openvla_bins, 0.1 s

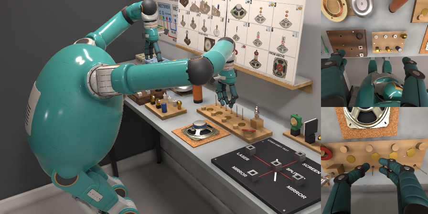R 273 -17 1562, 10 92 38, -45 -30 84, 20, tips 0 -19 145, 12 18 146, -12 18 146. L -28 -216 1757, 10 92 39, 37 33 -87, 126, tips 0 75 145, 12 -74 147, -12 -74 147. Base. Camera 1527, -10 -92 -39

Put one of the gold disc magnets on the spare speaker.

128 131 130 128 128 128 42 128 128 128 128 128 128 128 128 128 128 128 128 128 128 128 255 128 128 128 128 128 128 128 128 128 128 128 128
